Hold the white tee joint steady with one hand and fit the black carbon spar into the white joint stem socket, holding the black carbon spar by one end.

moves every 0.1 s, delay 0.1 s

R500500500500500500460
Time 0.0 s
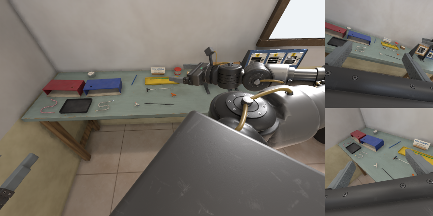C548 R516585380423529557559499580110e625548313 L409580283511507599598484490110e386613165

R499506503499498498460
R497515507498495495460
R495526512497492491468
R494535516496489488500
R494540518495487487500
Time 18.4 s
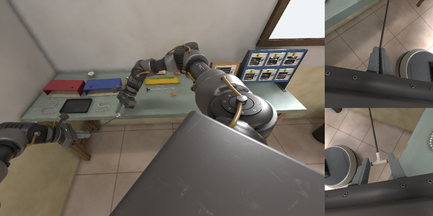C548 R438650368451576457434500575040e526568378 L405653339549576543566500425003e404576255

L501499501500500500521
L501499502
hold
hold
L500499499
L498493498
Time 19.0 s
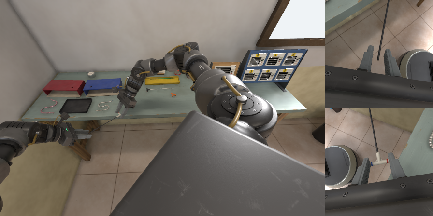C548 R438650368451577458434500575040e526568378 L405652340549576543566500425024e405576255

L496486496
L494478495
R501500501 L493476493500500500514
R505501507 L494479494
R511502515500501500500 L497487496
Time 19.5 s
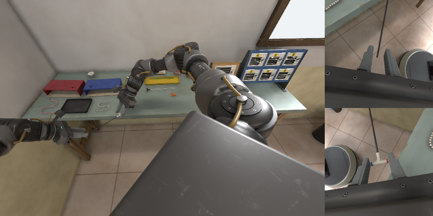C548 R438650369451577458434500575040e526568378 L403644338549576543566500425024e396568251

R518504524 L499491498
R523505530500502500500 L499492499
R524506533500502500500 L498490498
R523505532500503500500 L498490498
R524505532 L497489497
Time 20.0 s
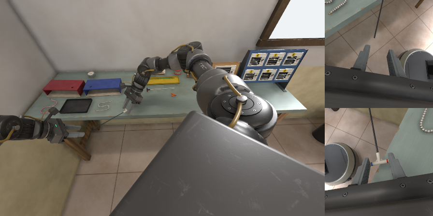C548 R447652382450576459436500577040e530567378 L401639336549576543566500425038e393565249

R524506532500502500500 L497490497
R523506533500502500500 L498490497
R523506533500503500500 L498490498
R523505533 L498490498
R524505532501502499500 L498490498
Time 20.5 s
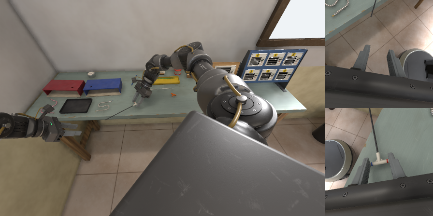C548 R459655398448576461439500580040e530568378 L400635335549576543566500425038e391562247

R524505532501502499500 L498490498
R523506531500503500500 L497490498
R519509527 L497490498
R514511519 L498490497
R507511510 L499492498
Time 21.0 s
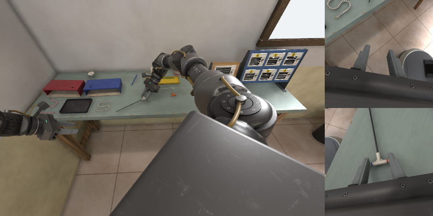C548 R470658412447576462442500581040e522574376 L399630335549576543566500425038e389559245

R503509503 L499494498
R500505500
hold
hold
hold
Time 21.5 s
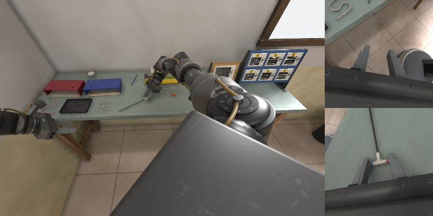C548 R471661414447576463442500581040e520577375 L399628334549576543566500425038e388558245

R500500500500500500516
hold
hold
hold
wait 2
R500496500
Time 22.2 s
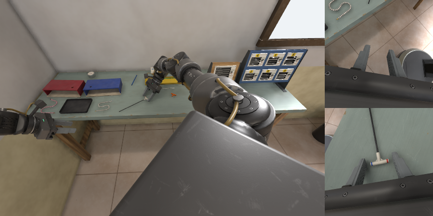C548 R471661414447576463442500581056e520577375 L399628334549576543566500425038e388558245

R502489501
R504479503500500500514
R508470505
R510462506
R512457507
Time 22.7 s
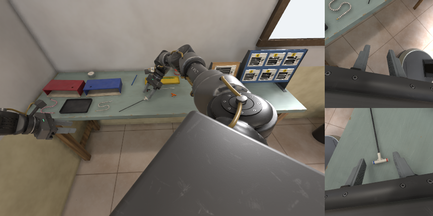C548 R474650416447576463442500582070e526568378 L399628334549576543566500425038e388558245

R511458508
R510465507500500500500
R506478504
R503489501
hold
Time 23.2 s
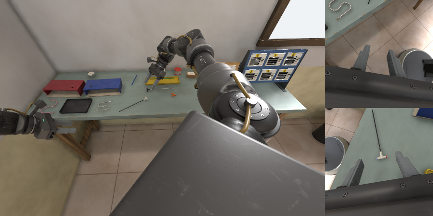C548 R478636419447577463442500582070e530557380 L399628334549576543566500425038e388558245

hold
hold
hold
R500500500
hold
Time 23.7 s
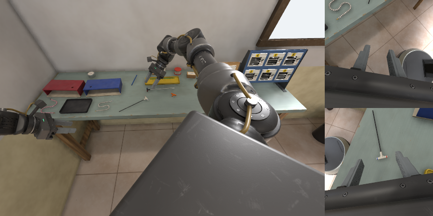C548 R478636419447577463442500582070e530557379 L399628334549576543566500425038e388558245

hold
hold
hold
hold
hold
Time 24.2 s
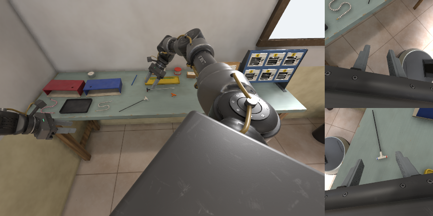C548 R478636419447577463442500582070e530557379 L399628334549576543566500425038e388558245

done
